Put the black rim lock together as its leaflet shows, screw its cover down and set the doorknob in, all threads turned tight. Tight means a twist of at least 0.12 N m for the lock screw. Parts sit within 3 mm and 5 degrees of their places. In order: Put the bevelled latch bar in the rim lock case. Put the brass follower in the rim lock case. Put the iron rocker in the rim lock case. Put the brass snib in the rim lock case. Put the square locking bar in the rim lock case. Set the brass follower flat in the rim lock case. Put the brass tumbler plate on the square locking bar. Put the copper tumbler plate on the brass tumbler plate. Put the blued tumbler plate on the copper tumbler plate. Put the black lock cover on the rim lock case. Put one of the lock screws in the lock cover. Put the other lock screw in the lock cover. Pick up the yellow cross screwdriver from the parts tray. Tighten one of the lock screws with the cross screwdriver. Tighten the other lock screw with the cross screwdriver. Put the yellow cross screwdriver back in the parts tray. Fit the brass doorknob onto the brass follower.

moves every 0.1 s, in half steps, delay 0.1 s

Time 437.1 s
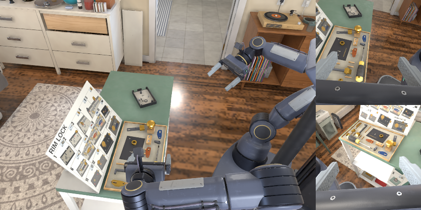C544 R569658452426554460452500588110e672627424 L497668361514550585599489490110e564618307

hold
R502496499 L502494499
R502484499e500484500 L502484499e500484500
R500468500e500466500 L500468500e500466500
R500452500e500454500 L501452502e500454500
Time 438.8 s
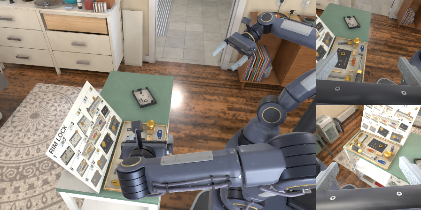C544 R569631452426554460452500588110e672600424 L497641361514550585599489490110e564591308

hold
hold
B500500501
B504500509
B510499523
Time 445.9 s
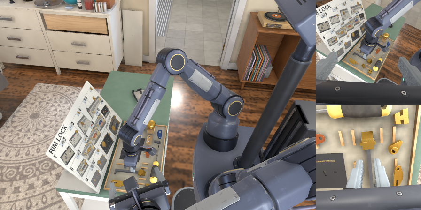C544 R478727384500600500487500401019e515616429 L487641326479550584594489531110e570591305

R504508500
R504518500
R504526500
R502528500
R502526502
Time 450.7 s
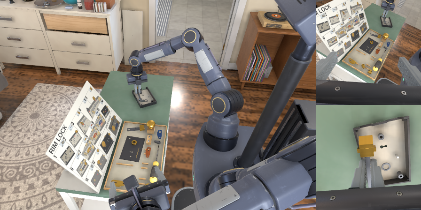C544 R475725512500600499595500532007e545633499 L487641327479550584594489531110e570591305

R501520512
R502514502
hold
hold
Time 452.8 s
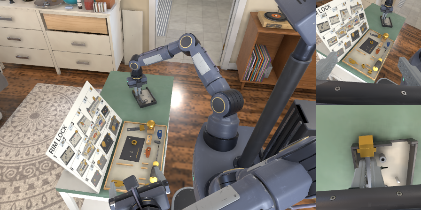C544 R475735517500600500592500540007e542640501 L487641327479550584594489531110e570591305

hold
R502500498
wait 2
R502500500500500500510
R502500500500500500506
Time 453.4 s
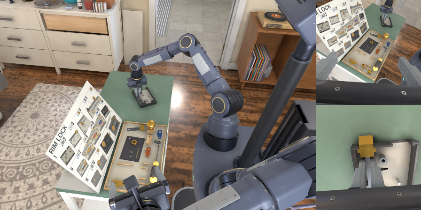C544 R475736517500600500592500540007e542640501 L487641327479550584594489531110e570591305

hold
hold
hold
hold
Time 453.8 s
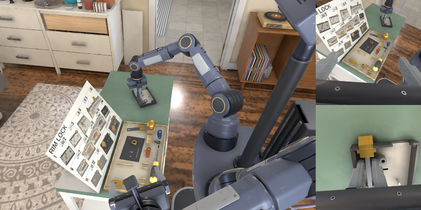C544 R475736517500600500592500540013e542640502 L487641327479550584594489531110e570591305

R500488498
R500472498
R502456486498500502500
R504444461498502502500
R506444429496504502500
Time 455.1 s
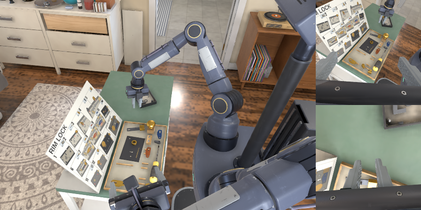C544 R476719471494600493595508531024e545620490 L487641327479550584594489531110e570591305

R508494372492508505500
R508494370491506505500
R507496368490506503500e464496464
R506496371492508503500e459498458
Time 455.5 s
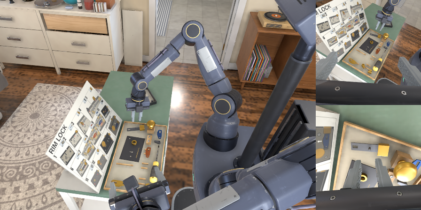C544 R477718444490599488596513525024e540616482 L487641327479550584594489531110e570591305

R506500373492508503500
R508500370492508505500
R507502368492506505500
R508504372492506505500
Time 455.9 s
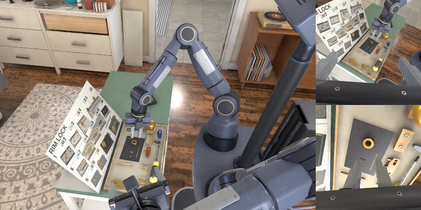C544 R478718418487598484597516519024e531615472 L487641327479550584594489531110e570591305

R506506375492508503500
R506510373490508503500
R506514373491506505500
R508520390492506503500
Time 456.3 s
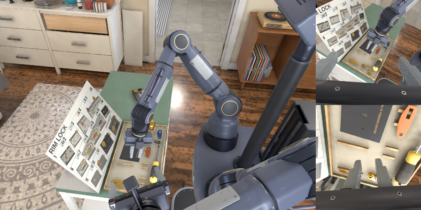C544 R479720391484596479597519513024e521615456 L487641326479550584594489531110e570591305

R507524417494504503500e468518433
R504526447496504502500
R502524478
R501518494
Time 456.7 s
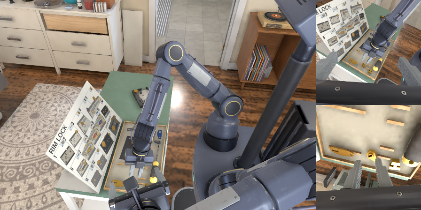C544 R480725372481595476597521509024e515618441 L487641326479550584594489531110e570591305

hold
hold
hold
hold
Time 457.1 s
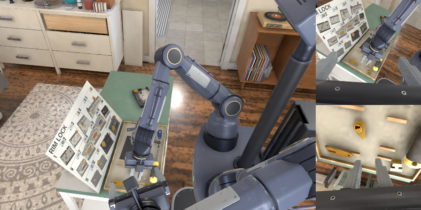C544 R480727371481595476597522509024e514619439 L487641326479550584594489531110e570591305

hold
R501490506500510496500
R499480510499522492500
R496476519498542486500
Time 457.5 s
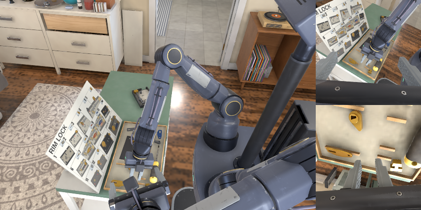C544 R480727372481595476598521507024e514619440 L487641326479550584594489531110e570591305

R495480525498560480500
R493484531497578476500
R494488533497588476500
R492492533499592476500
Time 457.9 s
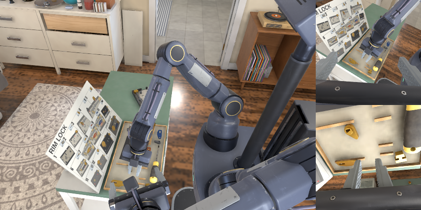C544 R478722377486597482592506460024e517615439 L487641326479550584594489531110e570591305

R492494535502594478500
R490496535504594479500e504494483
R492498535506594481500
R492504535506594483500
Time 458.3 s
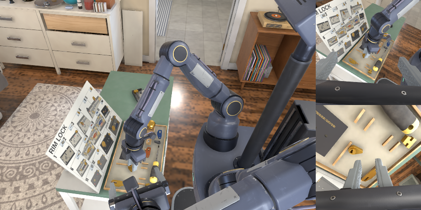C544 R476721383492599490554496416024e518613437 L487641326479550584594489531110e570591305

R492506533509590487500
R493510529507576489500
R497516523507560493500
R500520514504532498500
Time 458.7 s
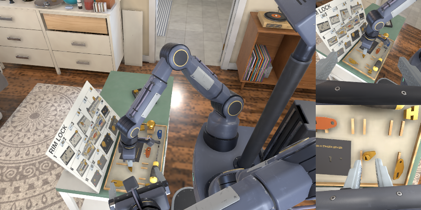C544 R474723390499600499489498401024e518613430 L487641326479550584594489531110e570591305

R503518506502512500500
R502510504
hold
hold
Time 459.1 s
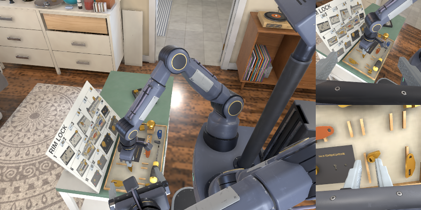C544 R474726391500600500479500402024e517614429 L487641326479550584594489531110e570591305

hold
R500502498500506500500
R498502496500514500500
R497504494500518500500
R497504494500518500500
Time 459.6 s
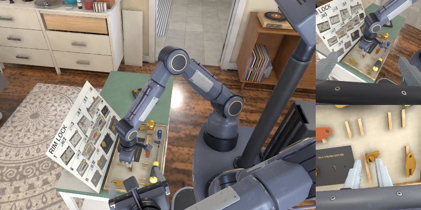C544 R473727391500600500475500403024e517615428 L487641326479550584594489531110e570591305

R500506498500514500500
R500508500
R502512502
R502514502
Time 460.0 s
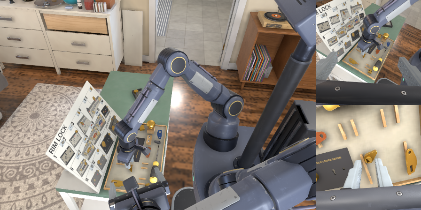C544 R473728390500600500466500406024e516615426 L487641326479550584594489531110e570591305

R502514502
R502514502
R502510502
R502508502
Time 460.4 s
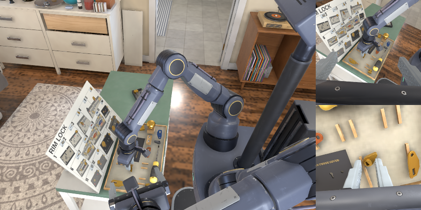C544 R473732390500600500466500406024e515617425 L487641326479550584594489531110e570591305

hold
hold
R502498502498500500476
hold
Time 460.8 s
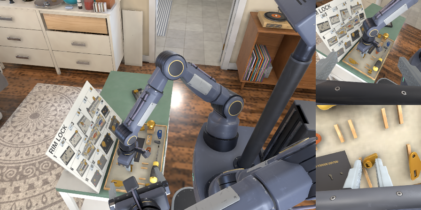C544 R473733390500600500466500406024e514618425 L487641326479550584594489531110e570591305

hold
hold
hold
hold
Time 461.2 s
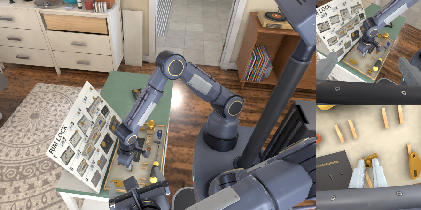C544 R473733390500600500466500406013e514618425 L487641326479550584594489531110e570591305

hold
R502492502
R502486502
hold
R502494502
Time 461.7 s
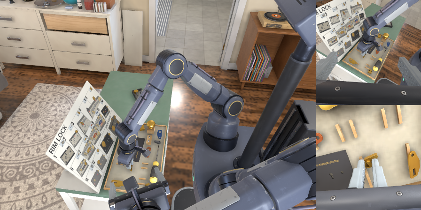C544 R473731390500600500466500406013e515617426 L487641326479550584594489531110e570591305

hold
hold
R500484502
R503470508
R506460532500508500500
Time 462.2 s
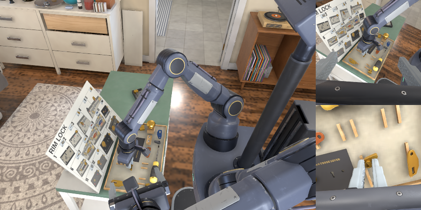C544 R473729390500600500466500406013e515616426 L487641326479550584594489531110e570591305

R511460561500516500500
R513462597500526500500e535466562
R518468623500534500500e539466574
R519476637500538500500e541470574
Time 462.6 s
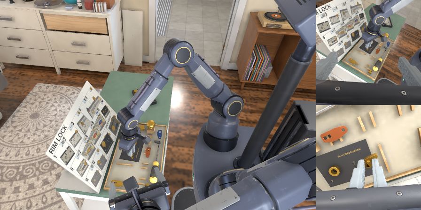C544 R475722404500600500454500411013e521610434 L487641326479550584594489531110e570591305

R519482637500538500500e542476568
R519488633502536500500e539484560
R519490633502536500500
R519492633500536500500
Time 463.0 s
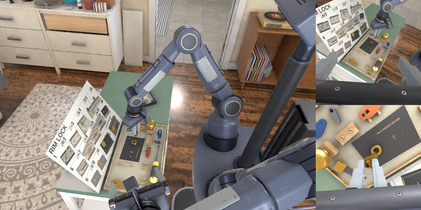C544 R478718432499600500432500427013e530605449 L487641326479550584594489531110e570591305

R519496633500536500500
R519498635500536500500
R519500635500536500500
R519502635500536500500
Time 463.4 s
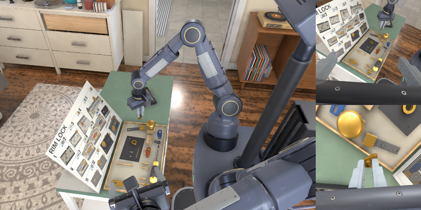C544 R482718459500600500415499447013e537603459 L487641326479550584594489531110e570591305

R519506633502536500500
R519510635502538500500
R519514631500536500500
R517518613500532500500
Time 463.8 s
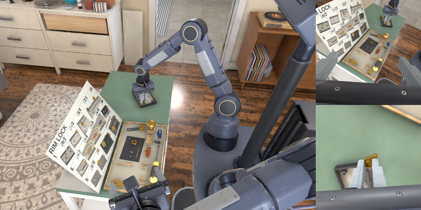C544 R486720487500600500404500471013e539606468 L487641326479550584594489531110e570591305

R514522589500524500500
R509526559502516500500
R506526536502510500500
R502522514
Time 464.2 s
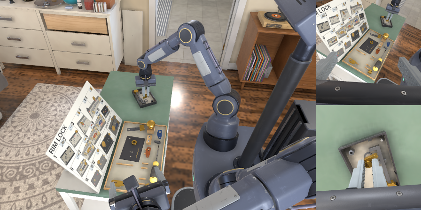C544 R488725504500600500401500486013e538611475 L487641327479550584594489531110e570591305

R502514502
R502506498500500502500
hold
R502498500
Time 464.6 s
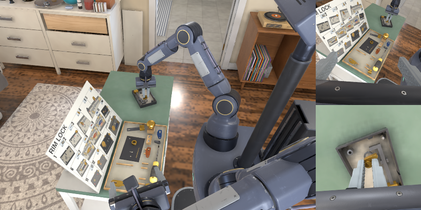C544 R488727505500600500401500487013e536614476 L487641327479550584594489531110e570591305

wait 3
R500498498
hold
R500500498
hold
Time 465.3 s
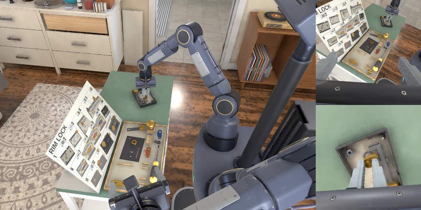C544 R488727504500600500401500487013e536614476 L487641327479550584594489531110e570591305

hold
hold
R502500500
R502504500500498500500
R502506500
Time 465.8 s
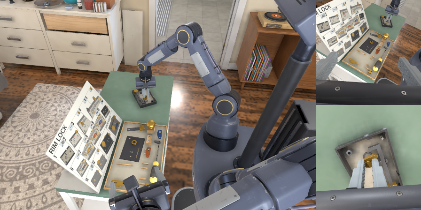C544 R488728504500600500401500487013e536614476 L487641327479550584594489531110e570591305

R502508500500498500500
R502506500500498500500
R502504500
R502504500
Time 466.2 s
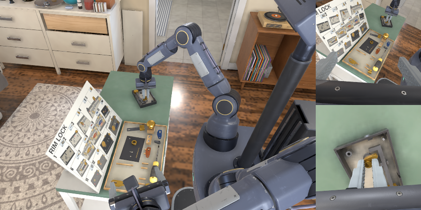C544 R488730504500600500401500485013e535615477 L487641327479550584594489531110e570591305

R502506500
R502508500
R502508500
R502508500
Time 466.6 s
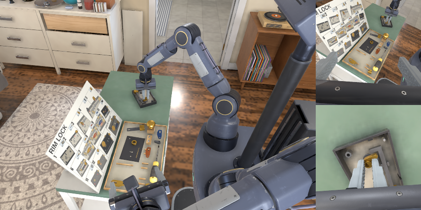C544 R488731504500600500401500485013e535615477 L487641327479550584594489531110e570591305

R502506498
R502506498
R502504500
R502504500
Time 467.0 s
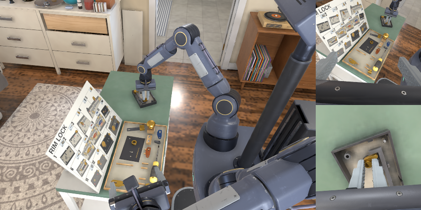C544 R488732504500600500401500485013e534616477 L487641327479550584594489531110e570591305

R502498500
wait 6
R502500500500502500500
R502500500500504500500
hold
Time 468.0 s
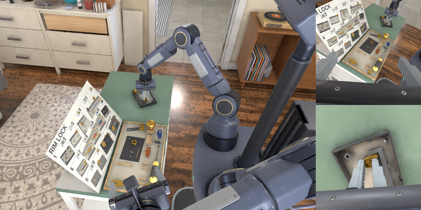C544 R488732504500600500401500486013e534616477 L487641327479550584594489531110e570591305

R500500500
hold
hold
R502500498
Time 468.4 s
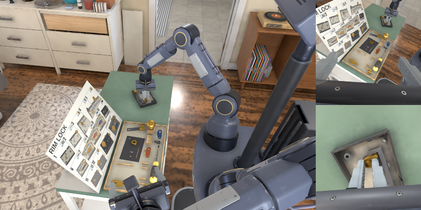C544 R488732504500600500401500487013e534616477 L487641327479550584594489531110e570591305

hold
hold
R504500498
hold
R504500500
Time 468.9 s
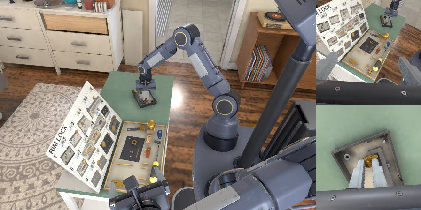C544 R488732504500600500401500487013e534616477 L487641327479550584594489531110e570591305

R502500502
hold
R500502500
hold
R500504500
hold
R502498500
hold
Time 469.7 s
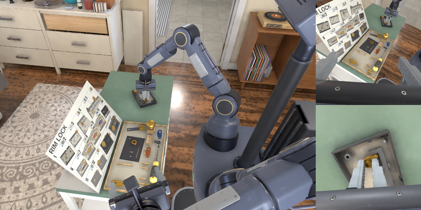C544 R488732504500600500401500487013e534616477 L487641326479550584594489531110e570591305

hold
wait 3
R500498500
R500500502
R500500504
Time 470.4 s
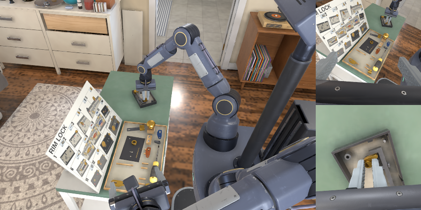C544 R488732504500600500401500487013e534616477 L487641327479550584594489531110e570591305

hold
R500500500
hold
R500498498
R502498498
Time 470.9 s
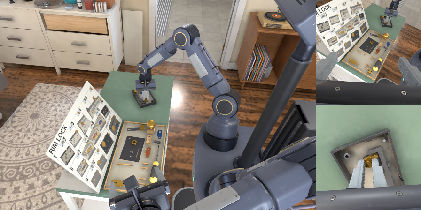C544 R488733505500600500401500487013e533617477 L487641327479550584594489531110e570591305

hold
R504498498
R506498499
hold
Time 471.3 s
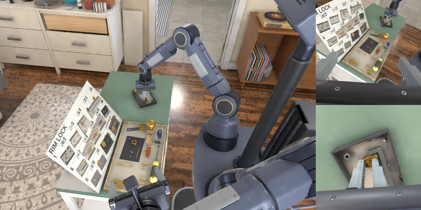C544 R488733504500600500401500487013e534616477 L487641327479550584594489531110e570591305

R504500502
R502500502
R500500500
hold
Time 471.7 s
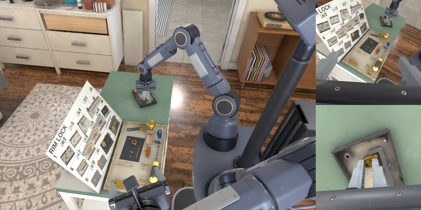C544 R488733505500600500401500487013e534616477 L487641327479550584594489531110e570591305

hold
R502500500
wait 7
R502500500500500500510
R502500500500500500505
hold
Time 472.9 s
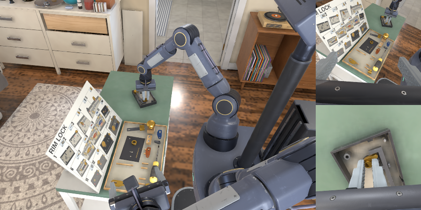C544 R488733505500600500401500487013e533617477 L487641327479550584594489531110e570591305

hold
hold
R502498500
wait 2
R502480498500498500500
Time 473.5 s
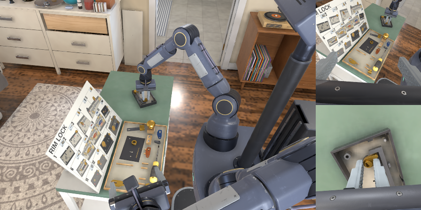C544 R488733505500600500401500487018e533617478 L487641327479550584594489531110e570591305

R503460494500494500500
R509440471500472502500
R514432442500444502519
R520436413500416500500
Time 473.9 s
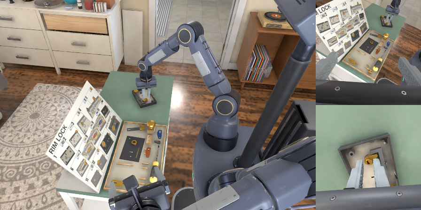C544 R489725501499600500404499474018e537612476 L487641327479550584594489531110e570591305

R525446397500398498500
R525458384500386498500
R527466382500384500500
R527476384500384500500
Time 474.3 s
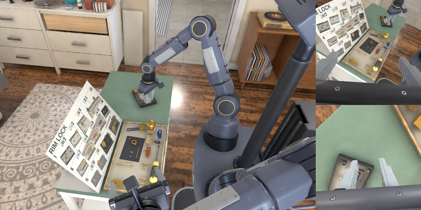C544 R493715480500600500445500417037e548602470 L487641327479550584594489531110e570591305

R527482384500384500500
R525488384500386498500
R525494384498388498500
R527500384498386500500
